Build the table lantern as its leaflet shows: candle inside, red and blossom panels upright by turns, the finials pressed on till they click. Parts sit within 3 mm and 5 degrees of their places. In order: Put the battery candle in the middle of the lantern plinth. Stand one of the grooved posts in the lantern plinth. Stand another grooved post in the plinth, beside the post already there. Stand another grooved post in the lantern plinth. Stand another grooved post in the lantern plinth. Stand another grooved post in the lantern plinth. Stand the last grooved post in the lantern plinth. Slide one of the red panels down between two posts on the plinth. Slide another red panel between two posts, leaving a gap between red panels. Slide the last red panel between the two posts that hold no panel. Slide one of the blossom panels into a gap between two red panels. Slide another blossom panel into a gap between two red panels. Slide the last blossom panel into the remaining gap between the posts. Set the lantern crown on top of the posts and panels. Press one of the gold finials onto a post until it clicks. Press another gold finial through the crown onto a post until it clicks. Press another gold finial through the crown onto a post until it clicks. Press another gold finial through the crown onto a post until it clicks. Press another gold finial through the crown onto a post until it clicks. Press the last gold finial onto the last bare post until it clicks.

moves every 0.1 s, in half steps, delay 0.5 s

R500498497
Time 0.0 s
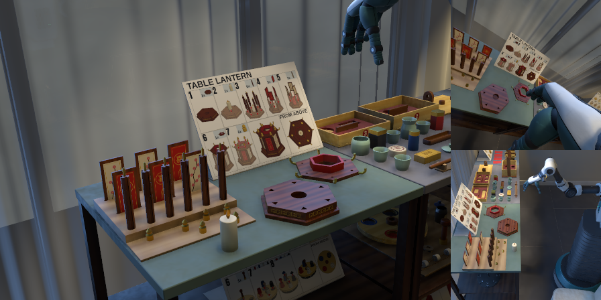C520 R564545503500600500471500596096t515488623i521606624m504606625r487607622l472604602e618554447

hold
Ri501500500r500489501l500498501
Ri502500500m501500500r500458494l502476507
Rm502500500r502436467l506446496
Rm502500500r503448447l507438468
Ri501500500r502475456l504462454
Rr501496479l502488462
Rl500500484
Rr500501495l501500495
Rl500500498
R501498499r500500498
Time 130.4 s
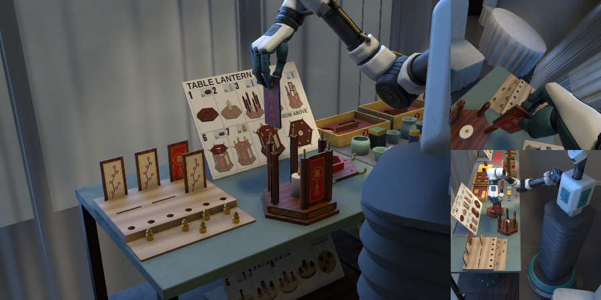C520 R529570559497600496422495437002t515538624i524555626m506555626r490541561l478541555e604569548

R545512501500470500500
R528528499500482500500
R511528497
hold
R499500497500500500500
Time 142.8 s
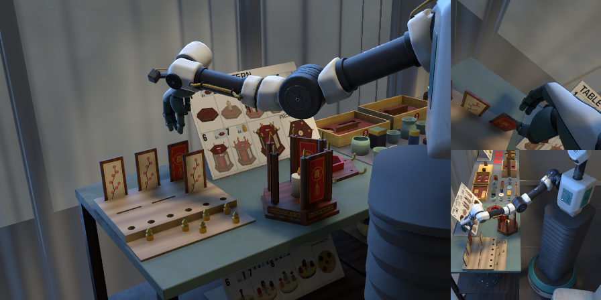C520 R462607583500600500448500585021t515529625i524565626m506565626r490540567l479539560e539566515

R502510497
hold
hold
hold
Rt500506500i500494500m500494500
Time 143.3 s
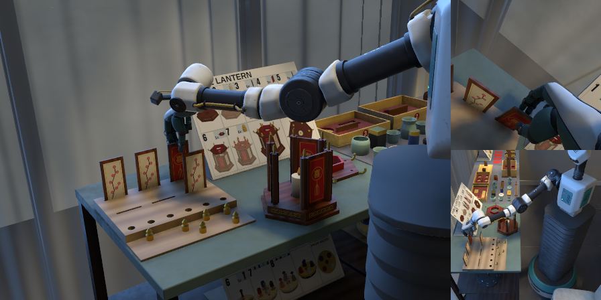C520 R461619583500600500447500585021t515529625i524565626m506565626r490540567l479539560e540567514

hold
Ri500493500m500494500
Rt500505500i500493500m500494500
Rt500505500i500494500m500494500
Rt500505500i500493500m500494500
R501492496t500502499i500496499m500497499
R501476496t501505498i499496498m500498498r500501498l500501499
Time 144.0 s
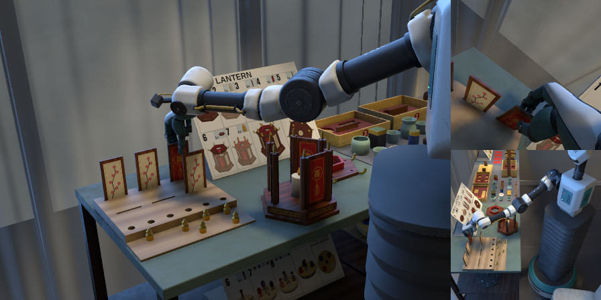C520 R461620583500600500447500585011t515534625i524560626m506560626r490540567l479539560e540567514

R502454497i499498498r500500497l500500498
R507430495500498500500t501506498r500500497l501500497
R511416493500496500500r500500497l501500497
R518400486500488500500
R528392481500482500500
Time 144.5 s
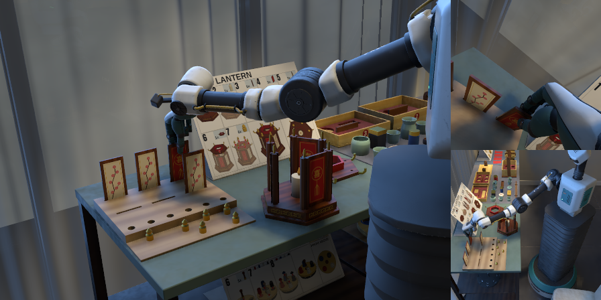C520 R461619583500600500447500585002t515536625i524553626m506554626r490540567l479539560e540567514

R539392472498474499500r500501498l500501499
R549402467500468497500
R556430465500464497500
R560460463500462500500
R558480462498460499500
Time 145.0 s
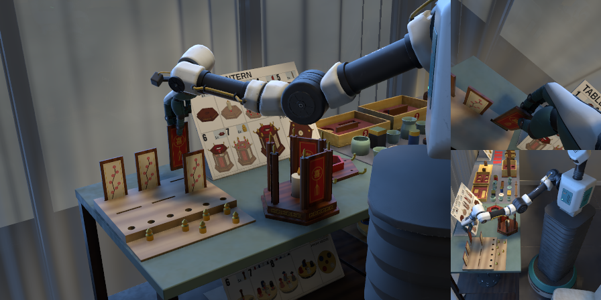C520 R463601582499600500443499582002t515537624i524554625m507555625r490540562l479539556e542570516

R555484462498462499500
R545492469498470499500
R532500479498478499500
R517502488
hold
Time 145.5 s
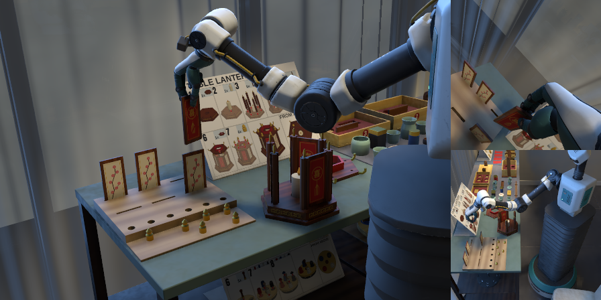C520 R476584574499600501423499563002t515537624i524554625m507555625r490541561l479540555e553578521

hold
hold
hold
B499500500
B490502500
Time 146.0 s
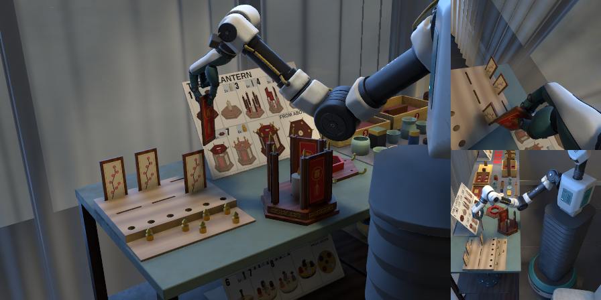C520 R484584569500600500412500547002t515537624i524554625m507555625r490541561l479540555e560582524

B476504500
B462506500
R516488490 B457507499
B461507499
B476504499
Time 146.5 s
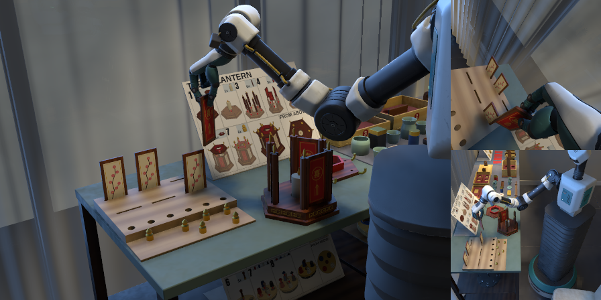C520 R484584569500600500412500547002t515537624i524554625m507555625r490541561l479540555e561582524

hold
hold
hold
hold
hold
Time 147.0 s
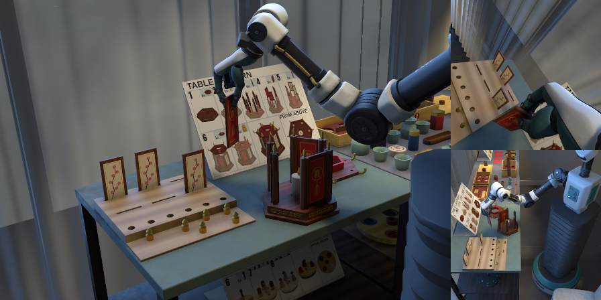C520 R503582559499600501412499547002t515537624i524554625m507555625r490541561l479540555e578582515

hold
hold
hold
hold
hold
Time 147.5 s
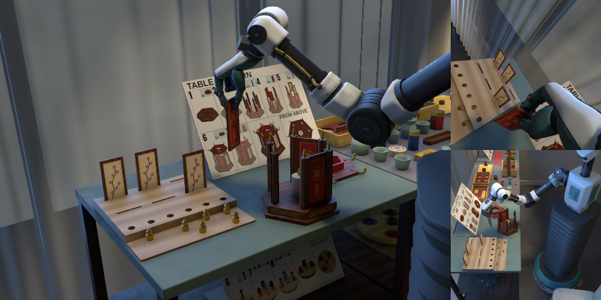C520 R500585561501600500412501547002t515537624i524554625m507555625r490541561l479540555e577582515

hold
R514490488500492500500
R528484481500484500500
R542476472502474501500
R549472467502468501500
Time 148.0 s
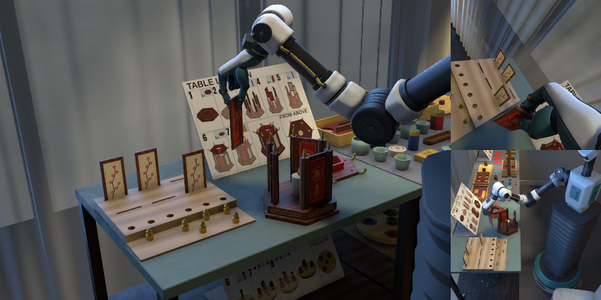C520 R501584560500600500412500547002t515537624i524554625m507555625r490541561l479540555e577582515

R555468462502462501500
R556466460500460500500
R556462460500460500500
R552464462500464500500
R542480469500472500500
